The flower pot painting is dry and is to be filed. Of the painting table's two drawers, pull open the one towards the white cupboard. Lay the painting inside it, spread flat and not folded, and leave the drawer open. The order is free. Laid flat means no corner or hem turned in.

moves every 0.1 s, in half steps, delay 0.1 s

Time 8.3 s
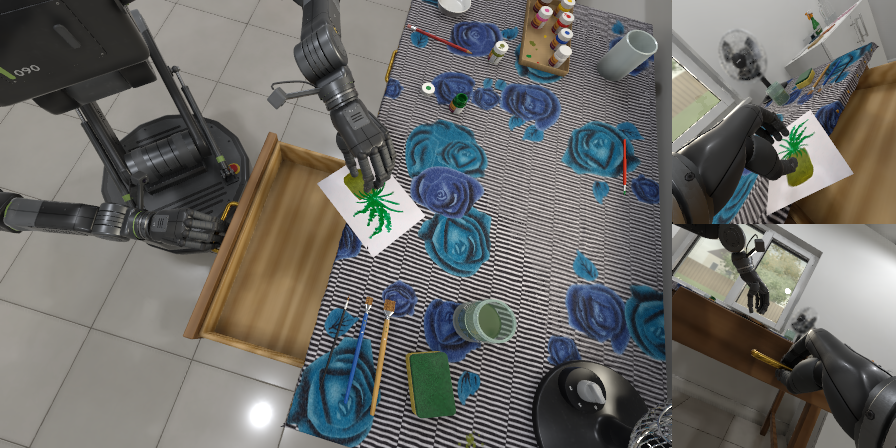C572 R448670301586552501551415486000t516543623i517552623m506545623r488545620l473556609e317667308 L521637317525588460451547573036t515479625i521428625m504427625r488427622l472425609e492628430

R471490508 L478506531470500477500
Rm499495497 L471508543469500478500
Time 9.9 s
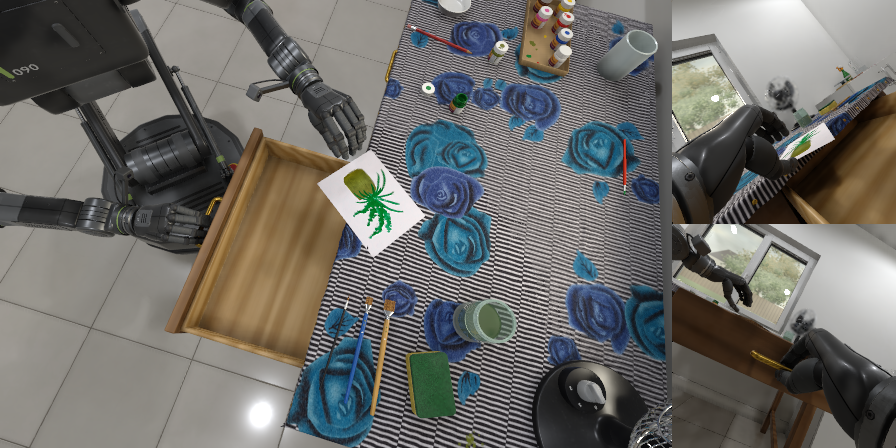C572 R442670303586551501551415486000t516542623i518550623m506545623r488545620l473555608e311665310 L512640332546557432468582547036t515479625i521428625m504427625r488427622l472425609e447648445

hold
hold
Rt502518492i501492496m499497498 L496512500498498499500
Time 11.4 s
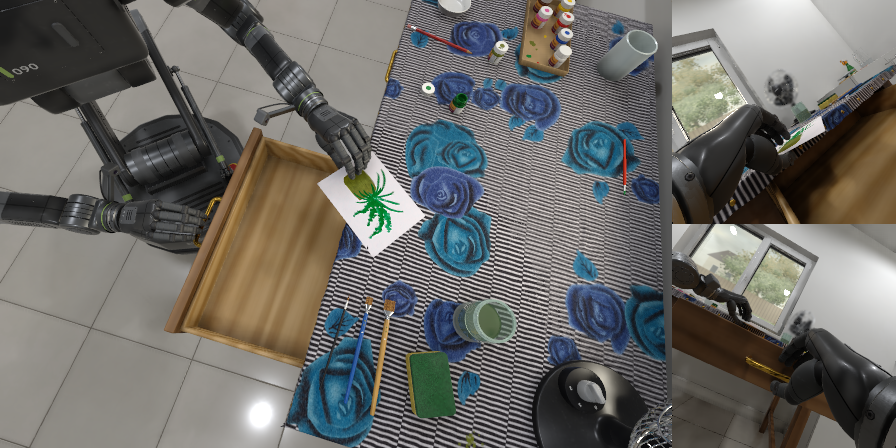C572 R436665303586551501551415485032t515522625i520570625m505569625r488570622l472573609e306664310 L516647325549557434466582546017t515469625i521435625m504437625r488437622l472435609e448657435

R460478443r500501500 L498484499t500495500i500504500m500505500r500505500l500506500
R466480425 L498482499t500495500i500504500m500505500r500505500l500506500
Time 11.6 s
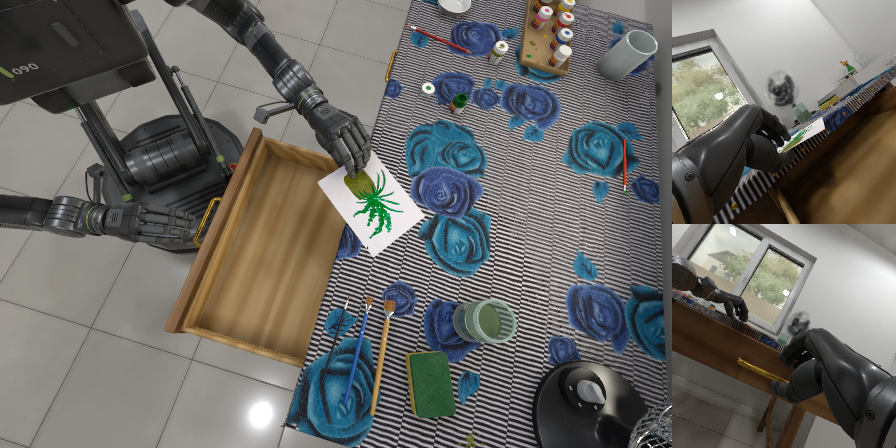C572 R431663299586551501551415485032t515523625i520570625m504570625r488570622l472573609e302661308 L516645325549557434466582546012t515466625i521438625m504440625r488440622l472439609e448657435

R469482420 L500480500t500494500i500504500m500505500r500505500l501506500
R470484416 L499478502t500494500i500504500m500505500r500505500l501506500
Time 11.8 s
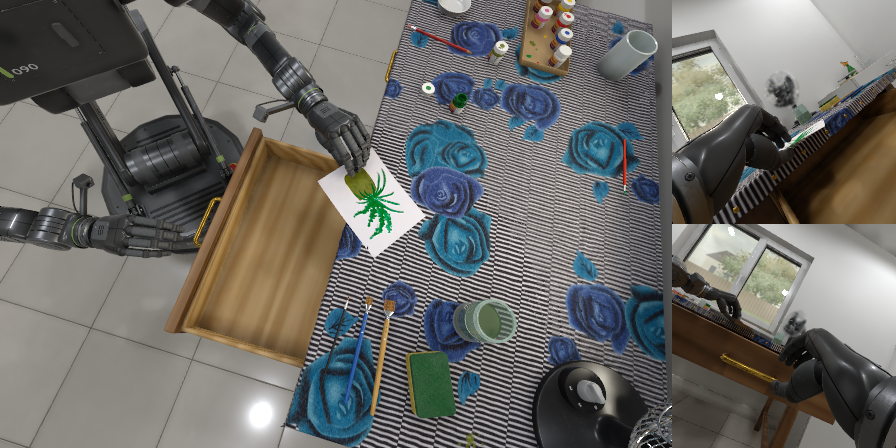C572 R428661291586551501551415486032t515523625i521570625m504570625r488571622l472573609e298656302 L516644325549557434466582546006t515463625i521440625m504443625r488443622l472442610e449656435

R471486421 L499478502t500494500i500505500m500505500r500505500l500506500
R477486434 L500476500t500494499i500505500m500505500r500505500l500506500
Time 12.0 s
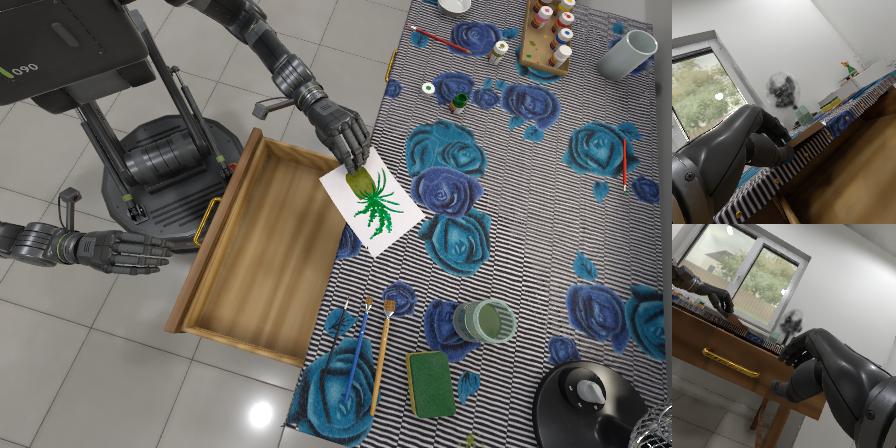C572 R425660283586551501551415486032t515523625i521570625m504570625r488571622l472573609e295651295 L516642325549557434466582546000t515459625i521443625m504446625r488446622l473446610e450656435

R483490452 L500476500t500494499i500505500m500506500r500506500
R491494473 L498474499i500506499m500506499
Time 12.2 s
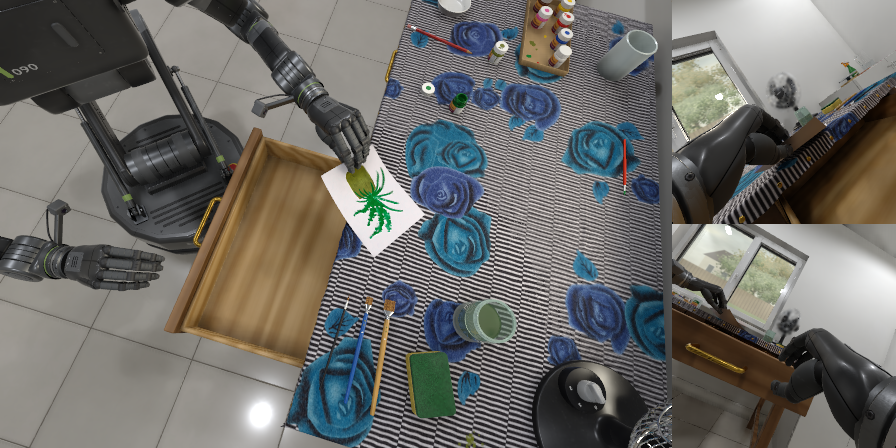C572 R422658276586551501551415486032t515523625i521570625m504570625r488571622l472573609e293644288 L516639325549557434466582546000t515459625i521445626m504449626r487451622l472450610e452655435

L497476498t500498499i500507499
L491476492500506500500i500507499
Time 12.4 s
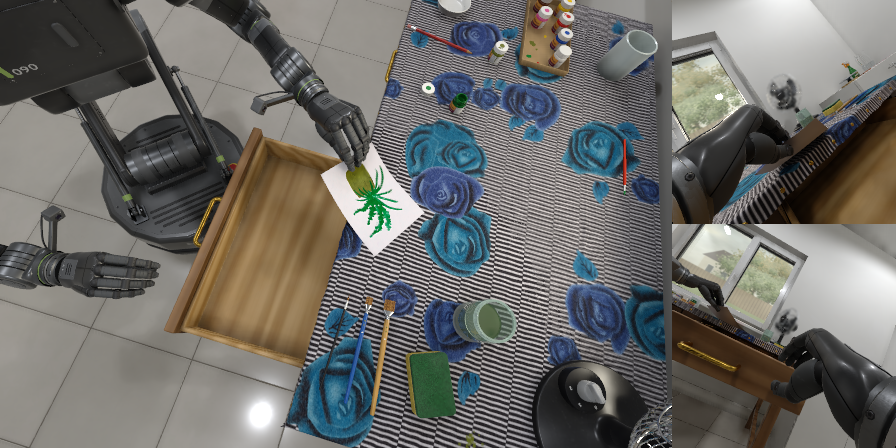C572 R421658275586551501551415486032t515523625i521570625m504570625r488571622l472573609e293643288 L516638325549557434466582546000t515459626i521446626m504450627r487453622l472451610e452655435

L480476483502514501500t500496499i500505499
L466472467503524502500t500493498i500502499
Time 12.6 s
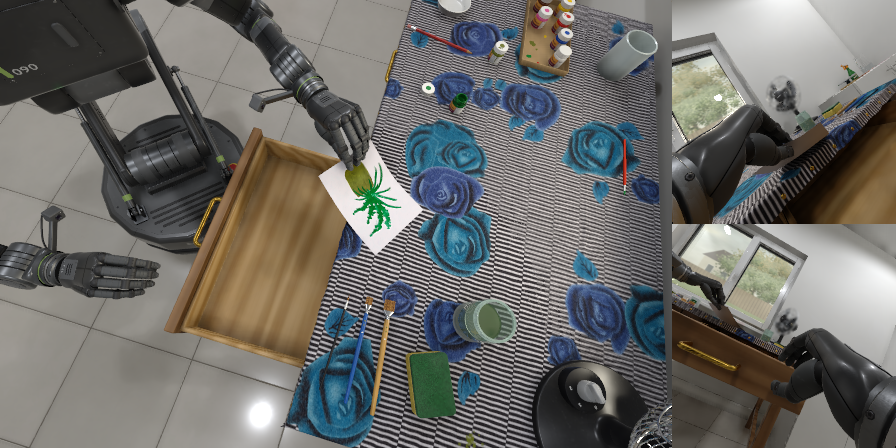C572 R421658275586551501551415486032t515523625i521570625m504570625r488571622l472573609e293643288 L515635324547557433467582547000t515461626i521449626m504451626r488453622l472451610e454655435

L454466453503532502500
L448466447503538502500t500492498
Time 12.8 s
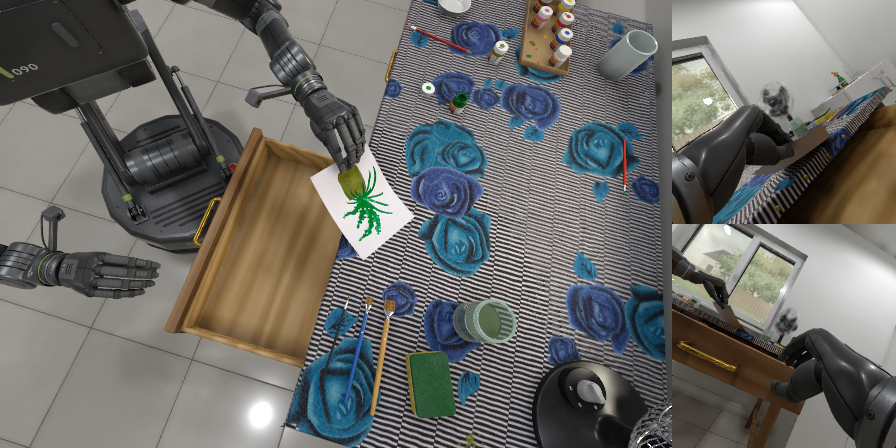C572 R422658275586551501551415486032t515523625i521570625m504570625r488571622l472573609e293643288 L511633320541559430471581551000t515461626i521449626m504451626r488453622l472451610e460651437

L448470447503540502500
L454480453504540500500
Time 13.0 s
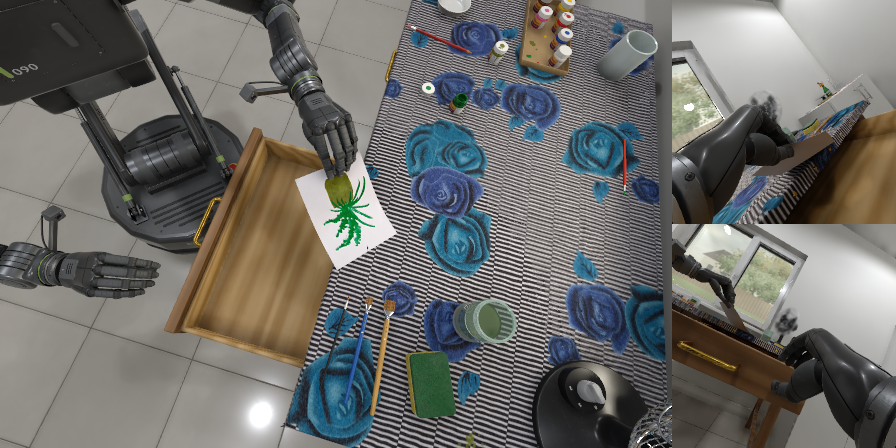C572 R422658275586551501551415486032t515523625i521570625m504570625r488571622l472573609e293643288 L505630315531560426477580555000t515461626i521450625m504451626r488453622l472451610e469646437

L461488460503540499500
L464492464502540501500
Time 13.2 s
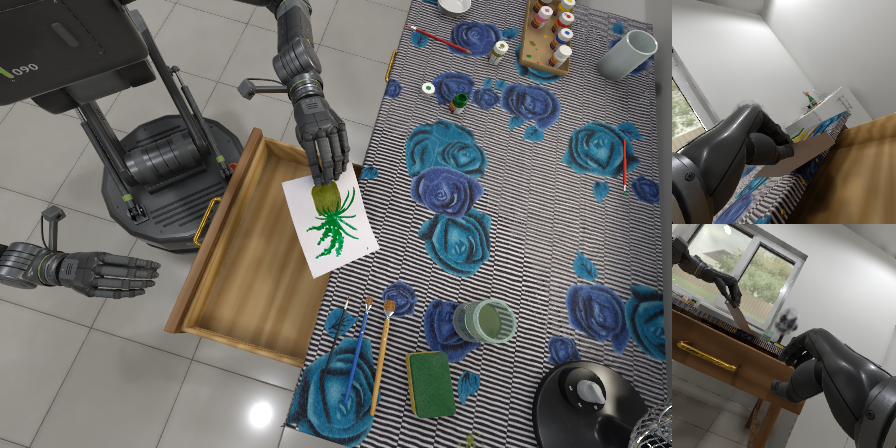C572 R422658275586551501551415486032t515523625i521570625m504570625r488571622l472573609e293643288 L500628310521561423485579559000t515461626i521450625m504451626r488453622l472451610e478638437

L464494464502540501500
L463496461504542500500
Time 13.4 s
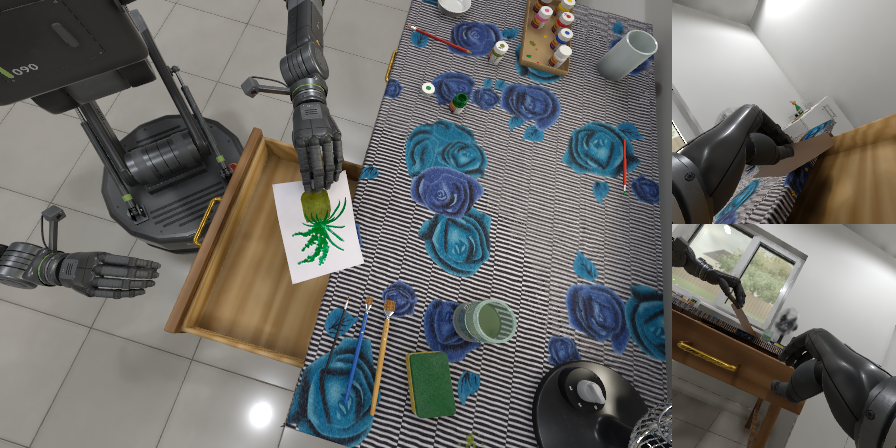C572 R422658275586551501551415486032t515523625i521570625m504570625r488571622l472573609e293643288 L495628306507562421495579561000t515461626i521450625m504451626r488453622l472451610e490625436

L465496462503540499500
L470496468502532501500
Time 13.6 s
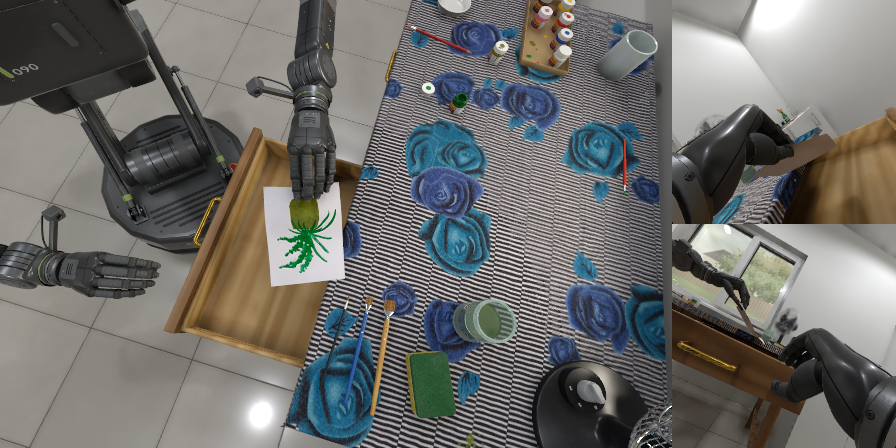C572 R422658275586551501551415486032t515523625i521570625m504570625r488571622l472573609e293643288 L492628303498563422502578563000t515461626i521450625m504451626r488453622l472451610e494619434

L475496475502526501500
L479496480502522501500
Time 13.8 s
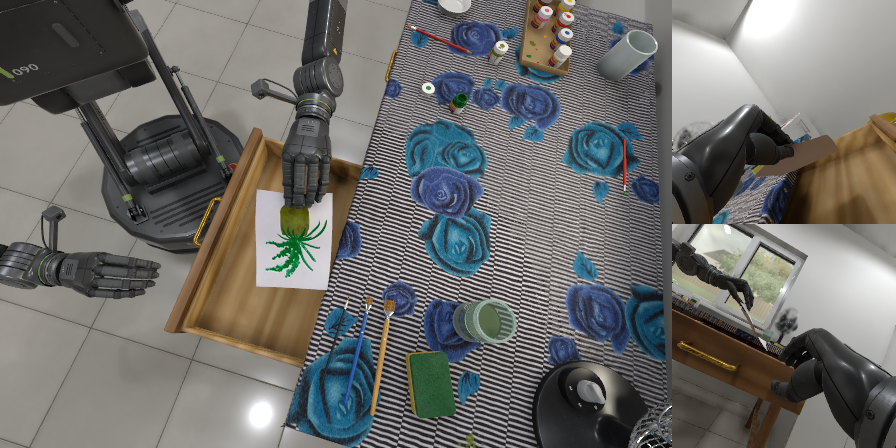C572 R422658275586551501551415485032t515523625i521570625m504570625r488571622l472573609e293643288 L489628300490563423508578562000t515461626i521450625m504451626r488453622l472451610e501610429

R497496501 L483496482501518498500
L485496486501516498500
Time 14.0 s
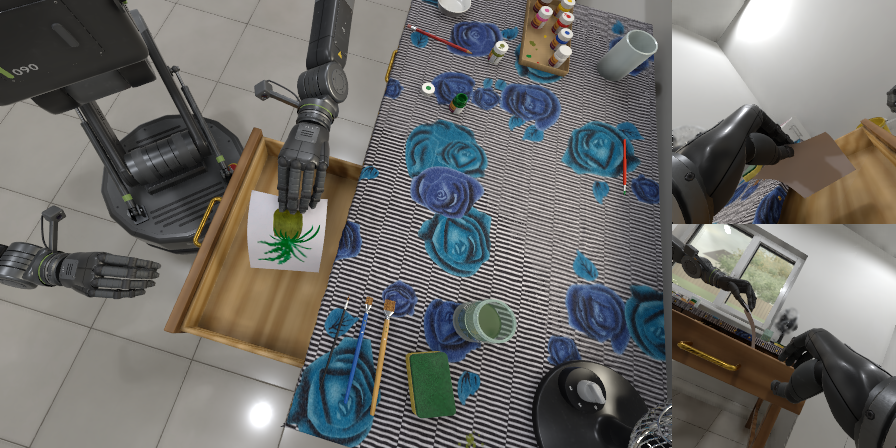C572 R422658275586551501551415486032t515523625i521570625m504570625r488571622l472573609e293643288 L487628297484563424514577562000t515461626i521450625m504451626r488453622l472451610e505603424

L487498490503512499500
L493498496502508501500
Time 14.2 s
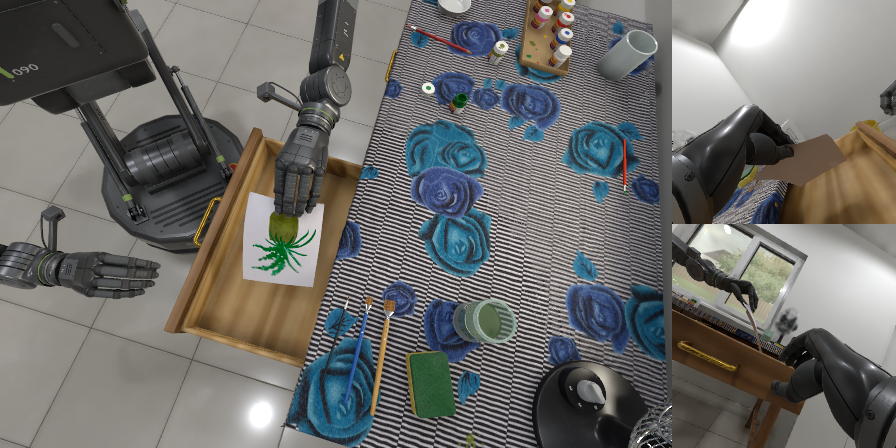C572 R422658275586551501551415486032t515523625i521570625m504570625r488571622l472573609e292643288 L486628296481564425517577562000t515461626i521450625m504451626r488453622l472451610e506602423

hold
hold
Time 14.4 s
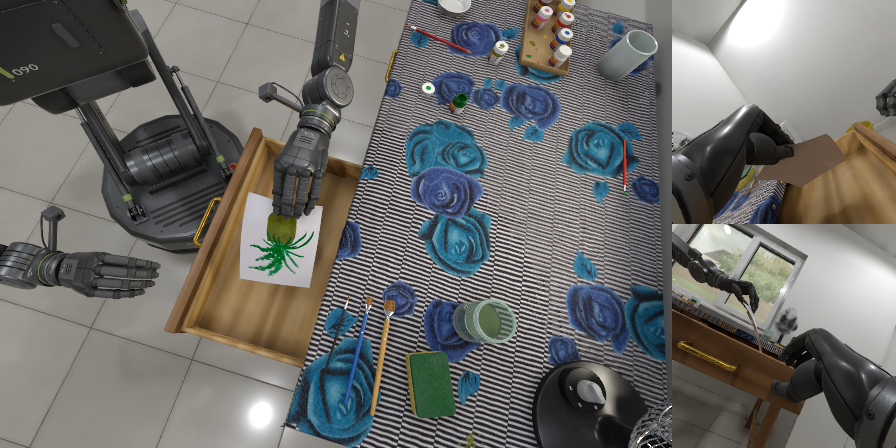C572 R422658275586551501551415485032t515523625i521570625m504570625r488571622l472573609e292643288 L485628296479564426518577562000t515461626i521450625m504451626r488453622l472451610e507601422

hold
hold
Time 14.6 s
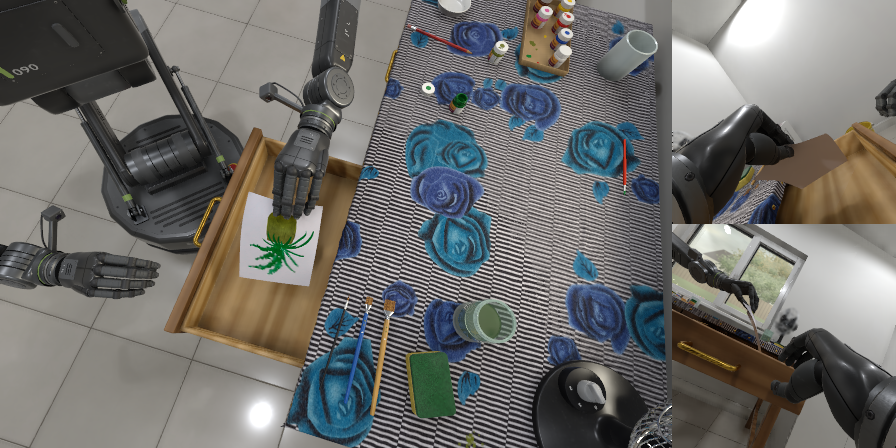C572 R422658275586551501551415486032t515523625i521570625m504570625r488571622l472573609e292643288 L485628296479564426518577562000t515461626i521450625m504451626r488453622l472451610e507601422

hold
R499500502
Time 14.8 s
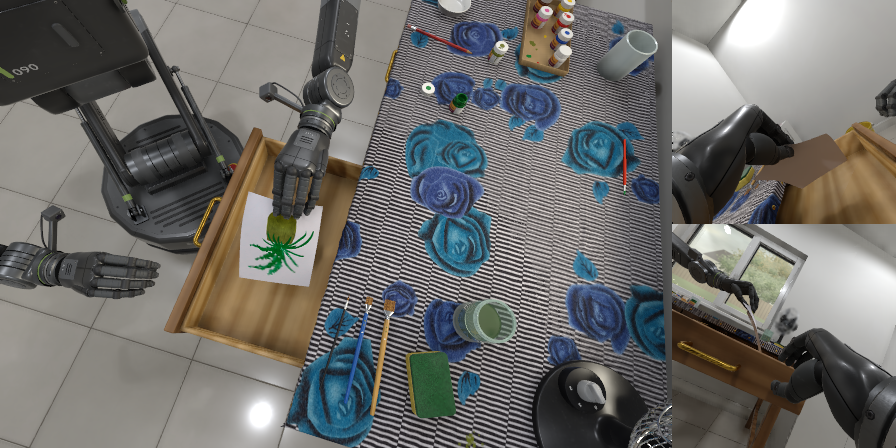C572 R422658275586551501551415486032t515523625i521570625m504570625r488571622l472573609e292643288 L485628296479564426518577562000t515461626i521450625m504451626r488453622l472451610e507601422

hold
hold
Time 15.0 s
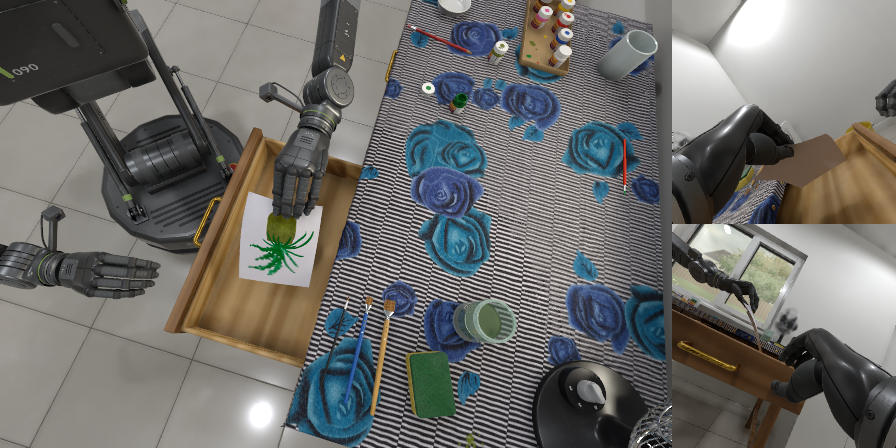C572 R422658275586551501551415486032t515523625i521570625m504570625r488571622l472573609e292643288 L485628296479564426518577562000t515461626i521450625m504451626r488453622l472451610e507601422

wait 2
L497514501501500498500
L497534501504500498500
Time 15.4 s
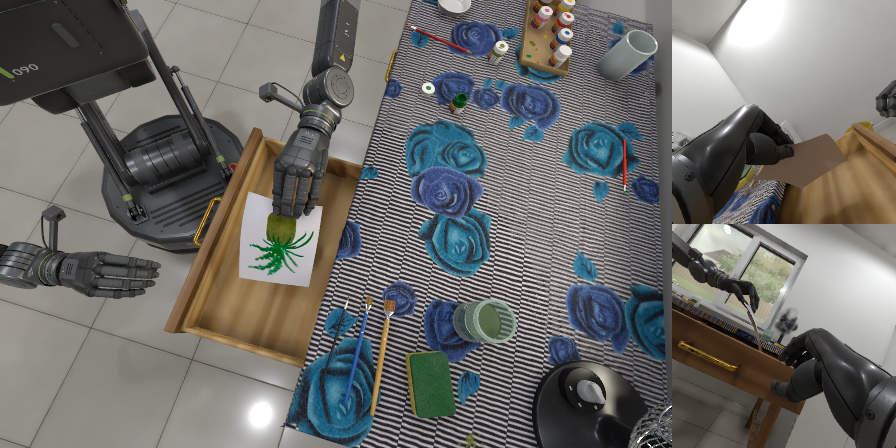C572 R422658275586551501551415486032t515523625i521570625m504570625r488571622l472573609e292643288 L485628296479564426518577562000t515461626i521450625m504451626r488453622l472451610e507601421

L499560502508500498500
L499572502511500497500
